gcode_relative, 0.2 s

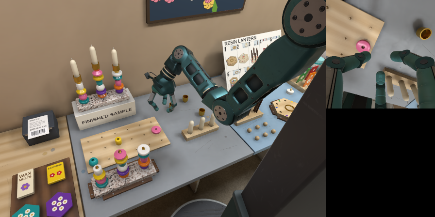R 385 249 120, -1 -1 -100, 28 -96 0, 41, tips 0 -29 153, 25 15 152, -25 14 152. Base. Camera -283 315 730, 73 -7 -68, -7 -100 3

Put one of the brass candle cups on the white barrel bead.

G91 G1 X36.3 Y-29.6 Z-12.6 A0.3 B-0.1 C-3.0 S40.9
